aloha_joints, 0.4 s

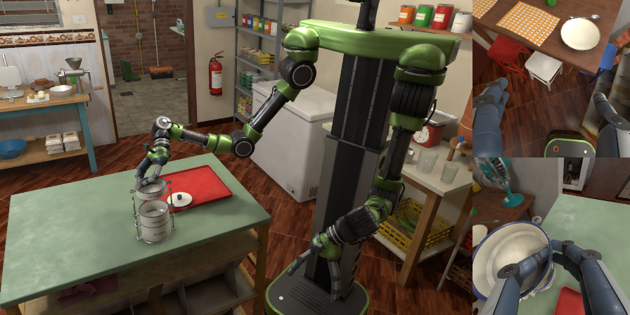R joints 38 30 82 -117 100 -133, 684 -479 1100, 77 6 -63, 8 -100 0, 0, tips 0 -7 144, 12 6 145, -12 7 146. L joints 7 3 113 41 -88 78, 587 206 1001, 56 5 -82, 0 -100 -6, 126, tips 0 75 145, 12 -74 147, -12 -74 147. Torso joints 710. Base. Camera 1281 497 1814, -66 -57 -48, -66 75 2
[0.121, 0.044, 1.965, 0.712, -1.530, 1.361, 1.00, 0.000, 0.075, 0.145, 0.012, -0.074, 0.147, -0.012, -0.074, 0.147, 0.666, 0.524, 1.439, -2.044, 1.750, -2.315, 0.00, 0.000, -0.007, 0.144, 0.012, 0.006, 0.145, -0.012, 0.007, 0.146, 0.710, 0.000, 0.000, 0.000]

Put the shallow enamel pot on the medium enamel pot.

[0.121, 0.044, 1.965, 0.712, -1.530, 1.361, 1.00, 0.000, 0.075, 0.145, 0.012, -0.074, 0.147, -0.012, -0.074, 0.147, 0.666, 0.505, 1.384, -2.054, 1.716, -2.381, 0.00, 0.000, 0.019, 0.128, 0.012, -0.015, 0.134, -0.012, -0.019, 0.131, 0.710, 0.000, 0.000, 0.000]
